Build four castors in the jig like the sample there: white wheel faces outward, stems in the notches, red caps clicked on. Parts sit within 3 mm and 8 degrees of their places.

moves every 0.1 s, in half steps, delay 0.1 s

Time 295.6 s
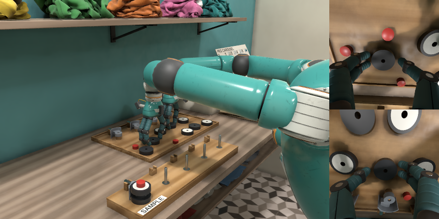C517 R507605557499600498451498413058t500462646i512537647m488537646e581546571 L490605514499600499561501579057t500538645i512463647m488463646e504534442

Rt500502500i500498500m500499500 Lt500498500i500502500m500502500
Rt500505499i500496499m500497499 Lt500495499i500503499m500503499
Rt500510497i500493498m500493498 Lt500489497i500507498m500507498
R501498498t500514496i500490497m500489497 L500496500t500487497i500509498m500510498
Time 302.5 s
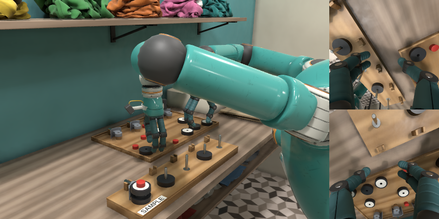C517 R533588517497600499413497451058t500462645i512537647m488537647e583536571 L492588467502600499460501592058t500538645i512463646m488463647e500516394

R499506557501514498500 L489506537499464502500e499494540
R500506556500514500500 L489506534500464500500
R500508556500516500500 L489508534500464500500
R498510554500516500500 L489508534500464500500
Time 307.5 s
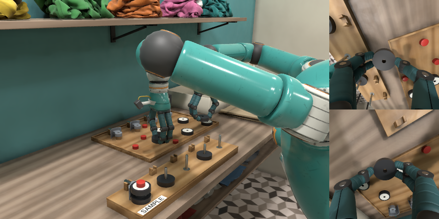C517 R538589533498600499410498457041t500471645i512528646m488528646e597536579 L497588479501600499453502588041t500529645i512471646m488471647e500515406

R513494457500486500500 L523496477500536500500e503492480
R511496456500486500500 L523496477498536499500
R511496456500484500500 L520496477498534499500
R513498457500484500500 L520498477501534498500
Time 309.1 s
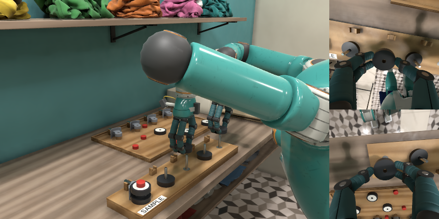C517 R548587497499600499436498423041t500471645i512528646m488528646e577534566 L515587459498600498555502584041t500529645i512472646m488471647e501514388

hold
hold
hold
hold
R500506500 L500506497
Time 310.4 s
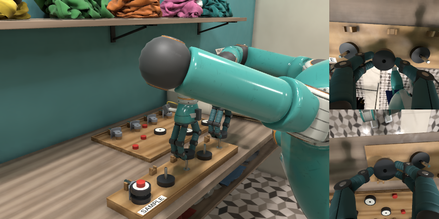C517 R548591496499600499436498423041t500471645i512528646m488528646e576536566 L517590457500600498561502579041t500529645i512472646m488471647e501517387

hold
R500510500 L500510500
R500522500 L500522500
R500534500 L500534500
R500540500 L500540500
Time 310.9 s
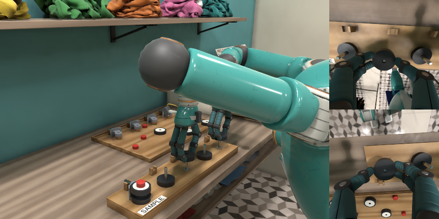C517 R548593496499600499436498423041t500471645i512528646m488528646e576538566 L517593457500600498561502579041t500529645i512472646m488471647e500518387

R501538498 L501536498e495510509
R501526498 L501526498
R500514500 L502514501
hold
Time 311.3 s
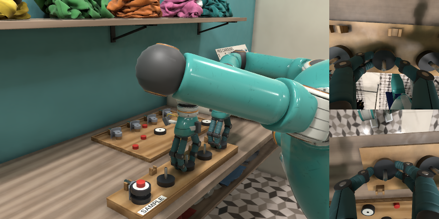C517 R548601496499600499436498423041t500471645i512528646m488528646e576542566 L517600457500600498561502579041t500529645i512472646m488471647e499520389

R500500500 L500500500
hold
Rt500510498i500492499m500492499 Lt500490498i500508499m500509498
Rt500503500i500497500m500497500 Lt500497499i500503499m500503499
R500498500t500499500i500501500m500501500 L500498500t500501500i500499500m500499500
Rt500498500i500502500m500502500 Lt500502500i500498500m500498500
R500494500t500497500i500503500m500503500 L500494500t500503500i500497500m500497500
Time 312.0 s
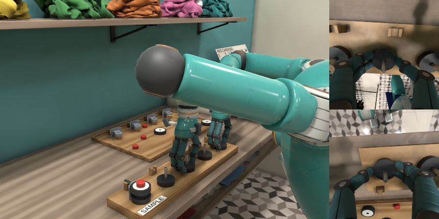C517 R548601496499600499436498423044t500469646i512529647m488530647e576543566 L517601457500600498561502579044t500531645i512470647m488470647e499521389

R500478500t500496500i500504500m500504500 L500478500t500504500i500496500m500496500
R496460505500498500500t500494500i500507500m500507500 L498460503500498500500t500507500i500493500m500493500
R481444521500494500500 L483444519500494500500t500505500
R465440541502488501500 L465440539500488500500
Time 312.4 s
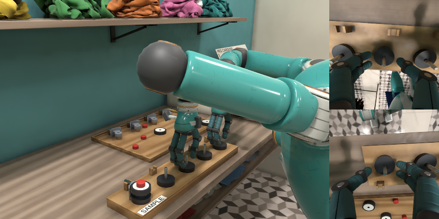C517 R547595497499600499437498422054t500464646i512535647m488535647e576540566 L516595457500600498560502580054t500537645i512465647m488465647e500519388

R449458559502482501500 L448458558500482500500
R439484572500476500500t500499500e524494518 L436482569500478500500e495492559
R434498578500476500500e521502516 L431498576502476501500
R432502581501476498500e513504510 L430502577502474501500
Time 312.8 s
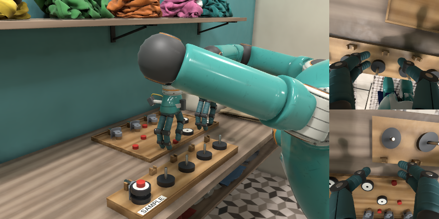C517 R536587511499600498449498414058t500462646i512537647m488537647e581536570 L504587470501600498548501588058t500538645i512463647m488463647e500516396

R433506580503474500500 L431506576502474501500
R433508577502474501500 L431510576502476501500
R433510577502476501500 L431510576503476502500
R434510578502476501500 L431510576503476502500
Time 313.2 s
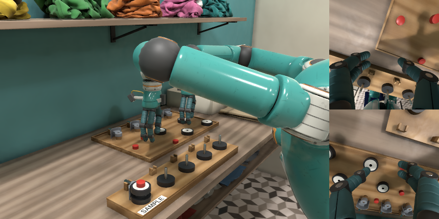C517 R522588529500600499466499406058t500462646i512537647m488537647e583538571 L489588487501600499531501595058t500538645i512463647m488463647e499519412

R434510578502474501500 L431512576502476501500
R436510577502476501500 L432512574500476503500
R447510562502480501500 L443510560502480504500
R463506545502486501500 L460506542502486504500
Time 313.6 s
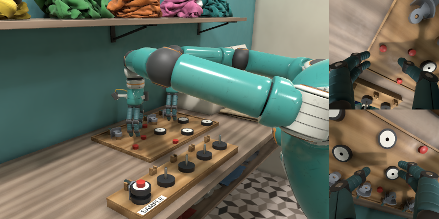C517 R509590544500600499481499402058t500462646i512537647m488537647e579540569 L477590502501600500515500599058t500538645i512463647m488463647e501526432

R480502523503492502500 L478504521
L494502508502498501500
hold
R500500497500500500500
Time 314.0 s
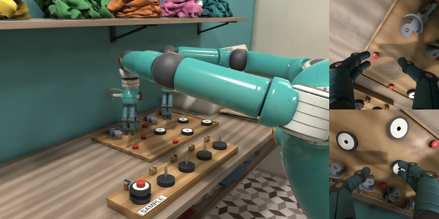C517 R504591550499600500488500401058t500462646i512537647m488537647e577541567 L471591508500600501509499600058t500538645i512463647m488463647e504530440

R500500500
hold
hold
hold
B504498500
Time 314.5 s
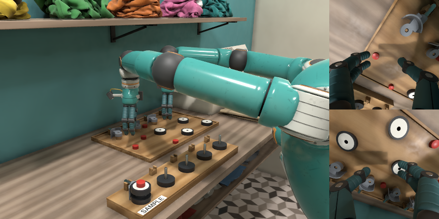C517 R504591550500600500488500401058t500462646i512537647m488537647e576541567 L471591508500600501509499600058t500538645i512463647m488463647e504530440

B516494500
B530488500
B540484500
B541484500
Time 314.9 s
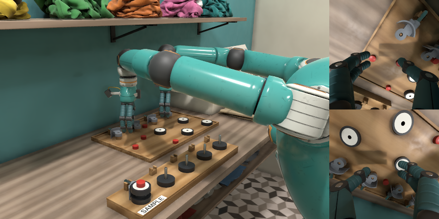C517 R500591554499600500488500401058t500462646i512537647m488537647e572541572 L467590512500600501509499600058t500538645i512463647m488463647e500529445

B533487500
L504496495 B518493500
hold
hold
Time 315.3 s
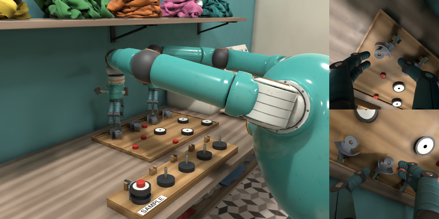C517 R489592568500600499488499401058t500462646i512537647m488537647e562541584 L456592525500600501509499600058t500538645i512463647m488463647e490530457

hold
hold
hold
R500500500
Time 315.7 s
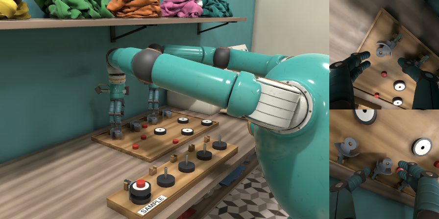C517 R490591566499600500488500401058t500462646i512537647m488537647e563541583 L458591524500600501509499600058t500538645i512463647m488463647e490529456

hold
hold
hold
R500510500i500499500m500499500 L500510500m500501500
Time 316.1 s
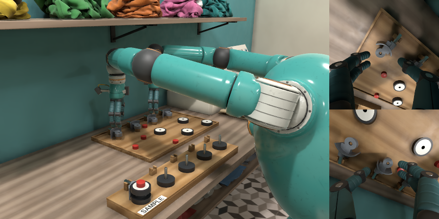C517 R490591566499600500488500401058t500462646i512537647m488537647e563541583 L457591524500600501509499600058t500538645i512463647m488463647e490529456

R500520500t500504499i500497499m500497499 L500520500t500496500i500503500m500503500
R499534502t500503500i500497500m500497500 L500534500t500497500
R499542502t500505500i500497500m500497500 L500542500t500495499i500504499m500504499
R499538502t500501500i500499500 L500540500t500499500i500501500m500501500
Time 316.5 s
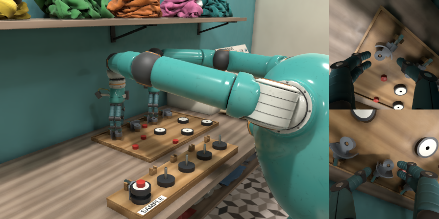C517 R490597567500600500488500401053t500464645i512535646m488535646e563543583 L457596524500600501509499600053t500535645i512465647m488465647e490532456

R500526500 L500526500m500501500
R500514500t500499500 L500512500
hold
hold
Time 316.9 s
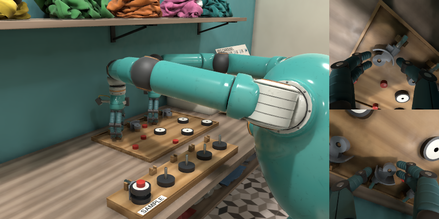C517 R490602567500600500488500401052t500465645i512534646m488534647e563546583 L457601524500600501509499600052t500535645i512465647m488466647e489535456

Li500501500
R500498500498500499500t500504500i500496500m500496500 Lt500496500i500504500m500504500
Rt500512500i500488500m500488500 Lt500488500i500512500m500512500
Rm500488500 Lt500488500i500512500m500512500
Rt500512500i500488500m500488500 Lt500488500i500512500m500512500
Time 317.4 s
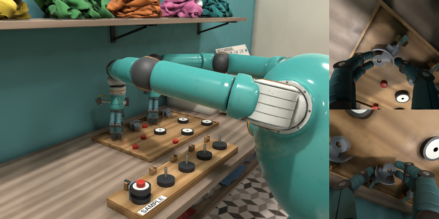C517 R490601567500600499488499401039t500472645i512528647m488528647e562546583 L457601524500600501509499600039t500528646i512472647m488473647e489535456

Rt500503499i500498499m500497499 Lt500497499i500503499m500502499
Rt500511496i500493497m500491497 Lt500488496i500508497m500507497
Rt500519492i500487495m500485494 Lt500480492i500514495m500513495
Rt500521492i500485495m500483494 Lt500478492i500516495m500515495
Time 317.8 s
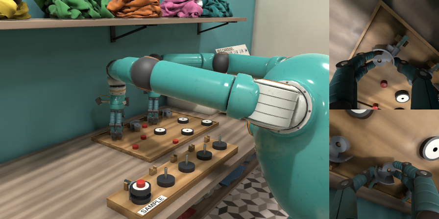C517 R490601566500600499488499401034t500474645i512526646m488526647e562546583 L457601524500600501509499600035t500526646i512474647m488475647e489535456

R500496500t500521492i500483495m500482494 L500496500t500478492i500518495m500517495
R500476500 L500476500
R503454492 L502454494
R515442464m500483495 L514444465
